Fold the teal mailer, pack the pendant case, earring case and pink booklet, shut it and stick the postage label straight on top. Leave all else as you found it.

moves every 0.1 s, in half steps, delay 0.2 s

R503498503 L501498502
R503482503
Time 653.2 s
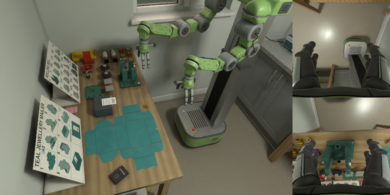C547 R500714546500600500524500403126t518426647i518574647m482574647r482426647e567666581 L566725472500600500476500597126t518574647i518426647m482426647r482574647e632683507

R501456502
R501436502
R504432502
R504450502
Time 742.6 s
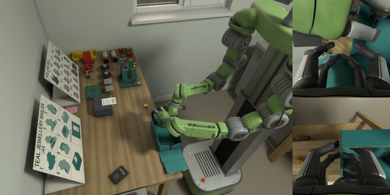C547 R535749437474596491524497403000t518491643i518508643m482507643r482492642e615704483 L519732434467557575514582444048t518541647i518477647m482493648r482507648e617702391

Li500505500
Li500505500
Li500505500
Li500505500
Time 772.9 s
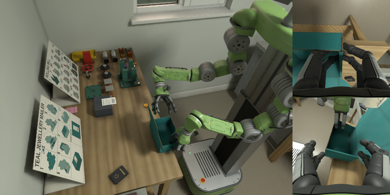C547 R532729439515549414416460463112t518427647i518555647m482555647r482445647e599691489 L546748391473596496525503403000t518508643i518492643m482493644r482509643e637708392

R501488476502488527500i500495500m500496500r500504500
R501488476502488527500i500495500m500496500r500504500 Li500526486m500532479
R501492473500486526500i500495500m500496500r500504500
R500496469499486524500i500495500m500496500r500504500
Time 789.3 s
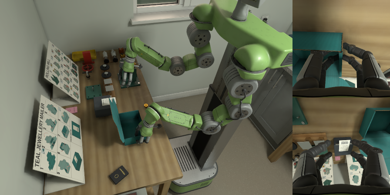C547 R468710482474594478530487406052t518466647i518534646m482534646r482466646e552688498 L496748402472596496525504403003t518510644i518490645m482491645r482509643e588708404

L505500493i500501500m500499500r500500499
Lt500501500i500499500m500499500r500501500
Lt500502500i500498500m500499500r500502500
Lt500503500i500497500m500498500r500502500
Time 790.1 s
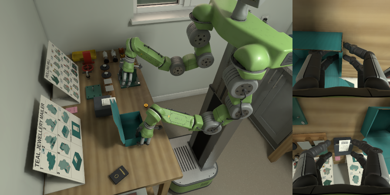C547 R468710482474594478530487406052t518466647i518534646m482534646r482466646e552688498 L497748400472596497524504403014t518515644i518485645m482486645r482514644e589708403

hold
Lt500502501i500497501r500503501
hold
Lm500499500
hold
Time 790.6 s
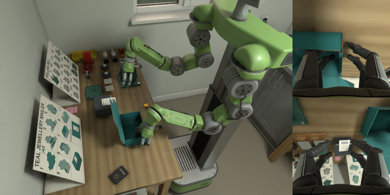C547 R468710482474594478530487406052t518466647i518534646m482534646r482466646e552688498 L497748400472596497524504403035t518526647i518474647m482475646r482525646e589708403

hold
R494488546503498497500t500495499i500505500m500505500r500495500 L503468500
R487478594508496494500t500493499i500506500m500507500r500494500 L503436500
R483472618508494491500t500494500m500506500 L500420500
R483474618508494491500 L501424494t500503500i500497500m500497500r500503500
R486480618509494492500 L506442456502492496500t500508500i500492500m500491500r500509500
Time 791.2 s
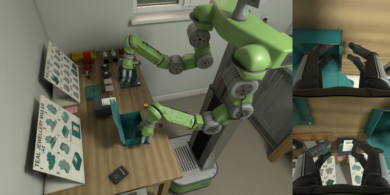C547 R466707494478596481532489406061t518461646i518539646m482539646r482462646e547683502 L497740400472596497524504403035t518526647i518474647m482474646r482525646e587705403

R489488618509496492500 L512464415504482489500t500513500i500487500m500486500r500514500
R490494617509496492500 L514478392505478488500t500515500i500485500m500485500r500515500
R490494617511496494500 L509480391505478488500r500511500
R490496617512494493500 L482484400504478486500
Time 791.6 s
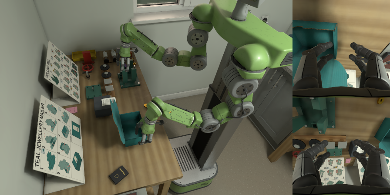C547 R463704519485598485535491407065t518459647i518540646m482540646r482460646e539675510 L499730389476597496532504405054t518536647i518465647m482465646r482535647e582700400

R492496619512494493500 L452488410503476487500
R490498620509496492500 L425494422503476487500
R490500620509496492500 L413498432503478487500
R492502619512496493500e470450551 L408502439504478489500e390458451
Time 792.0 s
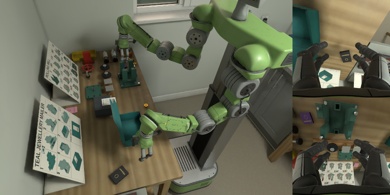C547 R461703544491599491538495408065t518459647i518540646m482540646r482460646e530670521 L493727368486599497547504412070t518543647i518457647m482457646r482543647e566693392

R496504618512494493500 L412514441502476490500e399456456
R499504618512494495500 L430546454502476490500
R500506609509496495500 L456572469502480490500
R501504570509498498500 L479552484500488497500
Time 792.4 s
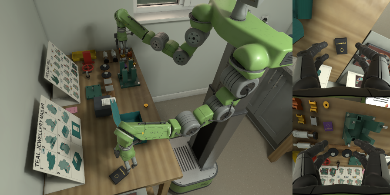C547 R459705569498600496542497409065t518459647i518540646m482540646r482460646e523662533 L474730355497600499562502421071t518543647i518457647m482457646r482543647e545683382

R503500526 L493520495
L503502500498498504500
hold
hold
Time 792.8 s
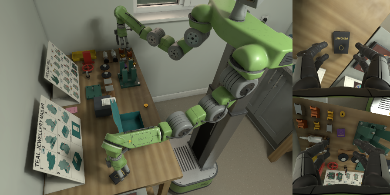C547 R459706582500600499543499410065t518459647i518540646m482540646r482460646e520661538 L470739353500600500567500426071t518543647i518457647m482457646r482543647e542682381

R500500497
hold
R499500498
hold
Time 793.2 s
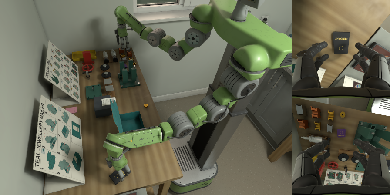C547 R459705582500600500543500410065t518459647i518540646m482540646r482460646e520662538 L470739353500600500568500426071t518543647i518457647m482457646r482543647e542682381

hold
R505498496
hold
hold
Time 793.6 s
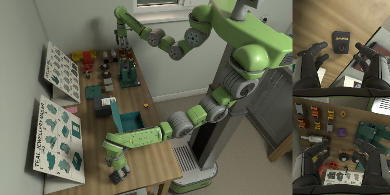C547 R459706582500600500543500410065t518459647i518540646m482540646r482460646e520662538 L470739353500600500568500426071t518543647i518457647m482457646r482543647e542682381

L502536499
L502570496499502498500
L505574496
L503550497500500500500
